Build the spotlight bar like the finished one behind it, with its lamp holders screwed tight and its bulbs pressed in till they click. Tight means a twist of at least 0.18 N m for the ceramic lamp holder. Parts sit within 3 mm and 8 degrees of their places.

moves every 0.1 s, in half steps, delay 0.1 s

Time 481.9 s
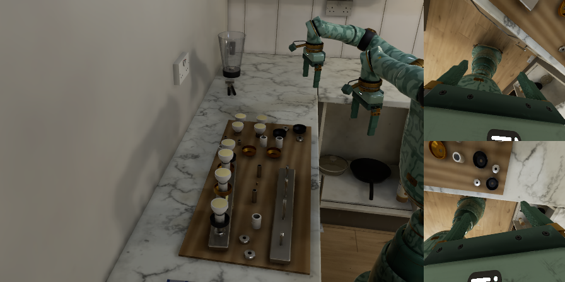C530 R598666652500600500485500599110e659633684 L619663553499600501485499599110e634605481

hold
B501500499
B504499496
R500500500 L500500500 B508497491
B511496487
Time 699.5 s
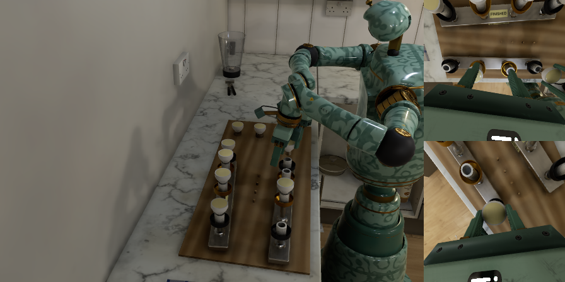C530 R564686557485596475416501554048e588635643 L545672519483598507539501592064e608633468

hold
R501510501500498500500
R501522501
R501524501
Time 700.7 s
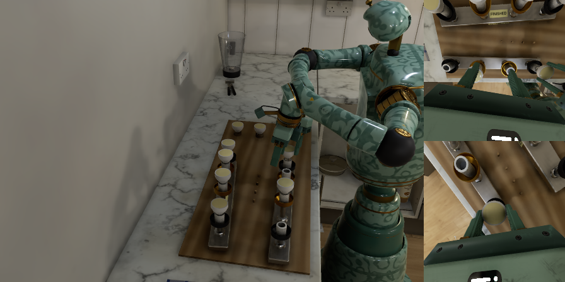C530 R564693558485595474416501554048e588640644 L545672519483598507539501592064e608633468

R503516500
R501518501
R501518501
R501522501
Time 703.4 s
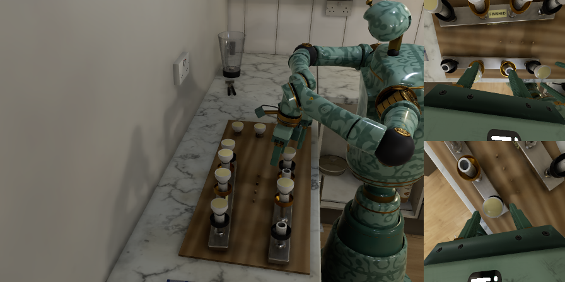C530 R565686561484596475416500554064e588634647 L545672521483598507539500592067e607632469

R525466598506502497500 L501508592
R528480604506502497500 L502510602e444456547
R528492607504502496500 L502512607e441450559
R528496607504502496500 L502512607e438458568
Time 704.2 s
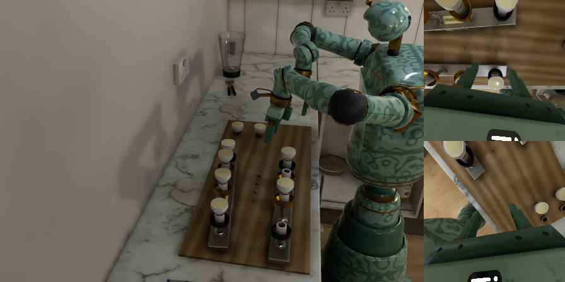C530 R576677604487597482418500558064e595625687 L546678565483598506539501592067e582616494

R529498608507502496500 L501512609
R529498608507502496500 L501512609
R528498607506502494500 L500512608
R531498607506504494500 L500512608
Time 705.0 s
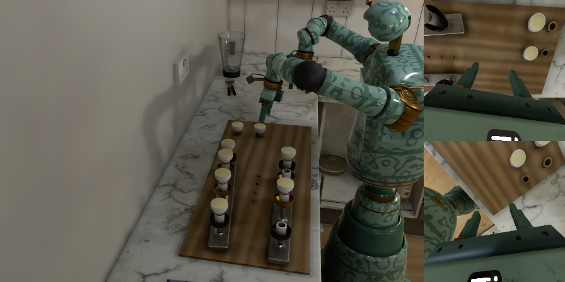C530 R587675652491599488420500561064e626628723 L547684613484598507539500592067e568614539

R523508577504502496500 L498528603
R515512553504502496500 L498544595
R509516531 L501558583
L498564557
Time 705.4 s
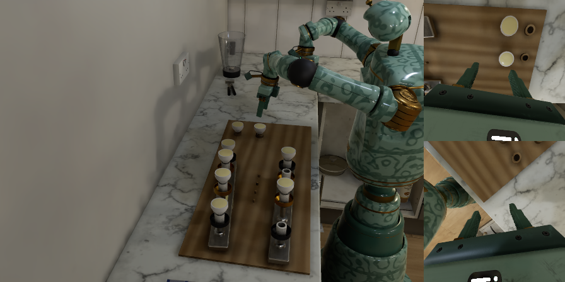C530 R592677668494599490421501562064e640632731 L547691636484598507539500592067e569621562

R501504501 L499558530
R501500499 L500544511
L500528503
L499514501
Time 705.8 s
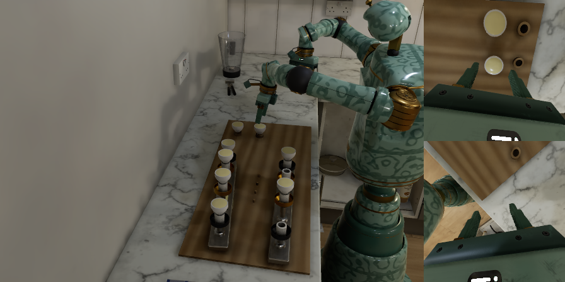C530 R592678670494599491421501562064e641633731 L547704644484598507539500592067e570631571

L499506499
hold
hold
hold
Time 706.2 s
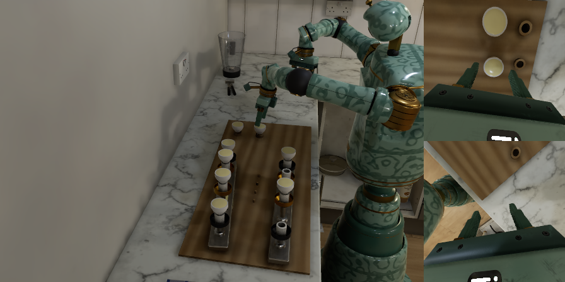C530 R592678670494599491421501562064e642633731 L547706644483598507539500592067e570632571

hold
L500520500e502506504
L499540499
L499540499
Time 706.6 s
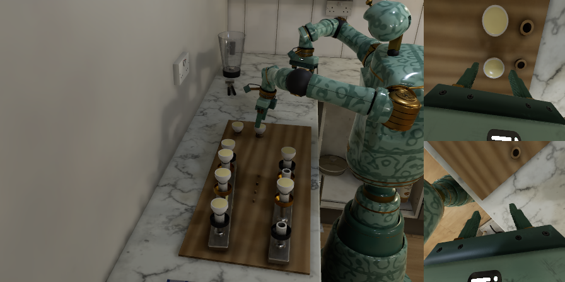C530 R592678670494599491421501562064e642633731 L547709644483598508539500592067e570633572

L500528500
L501518499
L501508499
hold
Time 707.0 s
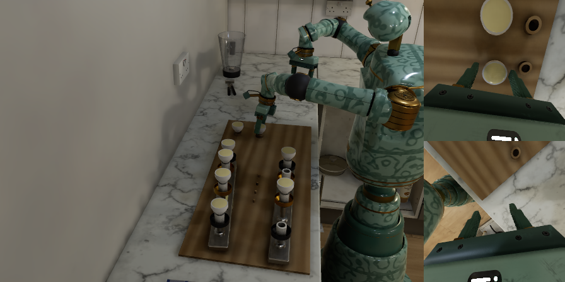C530 R592678670494599491421501562064e641633731 L547715644483598508539500592067e570637572

hold
L500498500500500500460
L500500500500500500460
L503500500500500500460
L503502500500500500490
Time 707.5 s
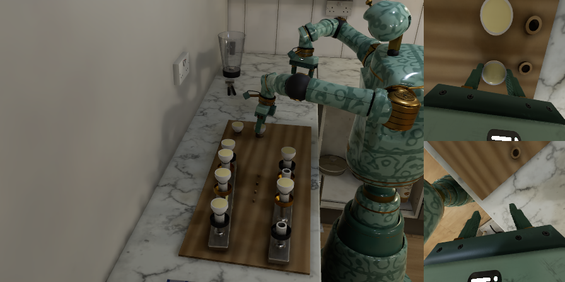C530 R592678670494599491421501562064e641633731 L547715644483598508539500592048e570637572

L500502500500500500490
L500502500500500500490
hold
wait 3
L500476500
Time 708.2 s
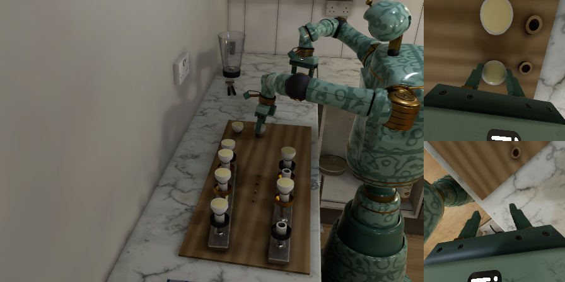C530 R592678670494599491421501562064e641633731 L547715644483598507539500592048e570637573

L501448499
L501426490
L502414477
L505416455
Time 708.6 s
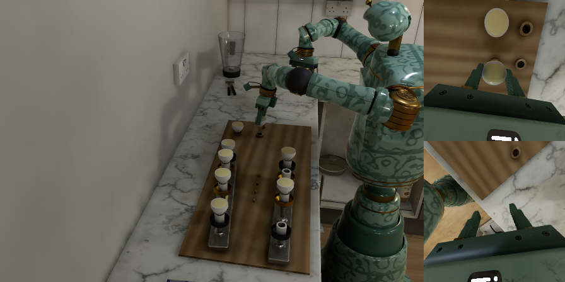C530 R592678670494599491421501562064e641633731 L547703643483598508539500592048e569631570

L506424433
L507440415e494444417
L509456404e498450407
L510470396
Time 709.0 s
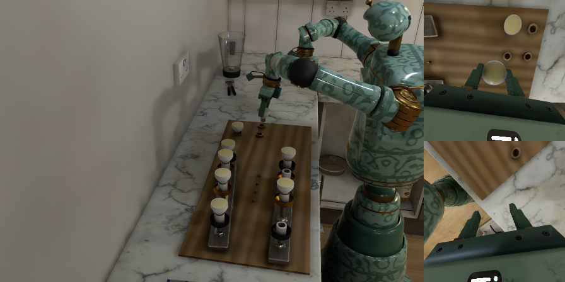C530 R592678670494599491421501562064e642633731 L548688627483598508539499592048e568618555

L510478396
L510484394
L510486394
L510484394
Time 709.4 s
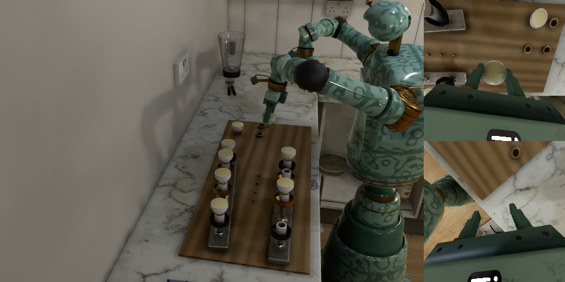C530 R592678670494599491421501562064e642633731 L550683604482598508539500592048e569612533

L510484394
L510486394
L512486395
L512484395
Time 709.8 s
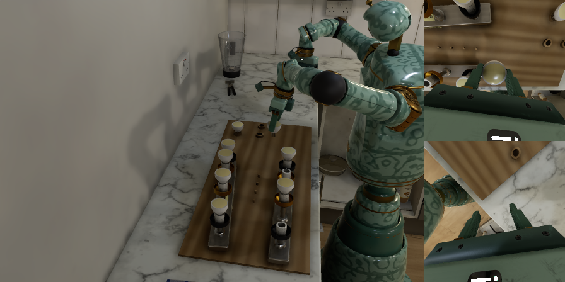C530 R592678670494599491421501562064e642633731 L552680581482598508539500592048e575611510

L509484395
L509486395
L510486394
L512488395
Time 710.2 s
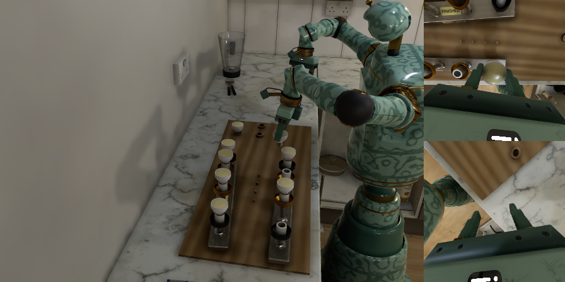C530 R592678670494599491421501562064e642633731 L553676558482598508539500592048e587616488

L509492398
L506498412
L507506429499500499500
L506512453
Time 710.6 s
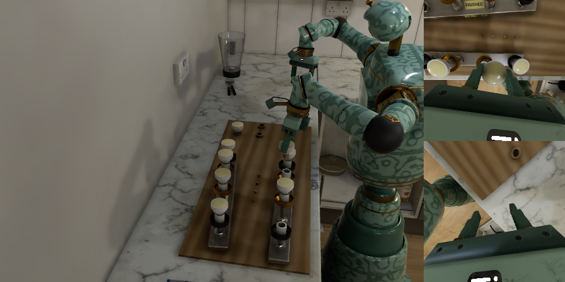C530 R592678670494599491421501562064e642633731 L555675537482598507539500592048e602626473

L504516473
L501514487
L501508496
L500504500
